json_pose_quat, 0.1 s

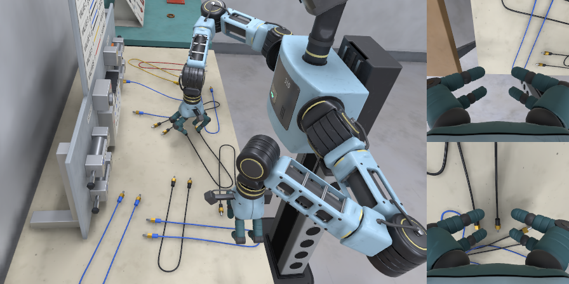R 357 -157 47, 0 0 -100, 96 29 0, 36, tips 19 -26 110, 19 26 110, -19 26 110, -19 -26 110. L 295 368 190, 0 0 -100, 0 -100 0, 36, tips 19 26 111, 19 -26 110, -19 -26 110, -19 26 110. Base. Camera 486 816 842, -17 -74 -65, -99 13 11
{"right": {"position": [0.357, -0.157, 0.047], "rotation": [0.001, -0.595, -0.804, 0.002], "gripper": 0.036, "thumb": [0.019, -0.026, 0.110], "index": [0.019, 0.026, 0.110], "middle": [-0.019, 0.026, 0.110], "ring": [-0.019, -0.026, 0.110]}, "left": {"position": [0.295, 0.368, 0.190], "rotation": [0.000, -1.000, -0.001, -0.001], "gripper": 0.036, "thumb": [0.019, 0.026, 0.111], "index": [0.019, -0.026, 0.110], "middle": [-0.019, -0.026, 0.110], "ring": [-0.019, 0.026, 0.110]}, "base": [0.000, 0.000, 0.000]}

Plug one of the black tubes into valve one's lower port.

{"right": {"position": [0.359, -0.157, 0.030], "rotation": [0.001, -0.590, -0.808, 0.000], "gripper": 0.028, "thumb": [0.019, -0.022, 0.109], "index": [0.019, 0.022, 0.109], "middle": [-0.019, 0.022, 0.109], "ring": [-0.019, -0.022, 0.109]}, "left": {"rotation": [0.001, -1.000, 0.000, 0.000], "thumb": [0.019, 0.026, 0.110]}}
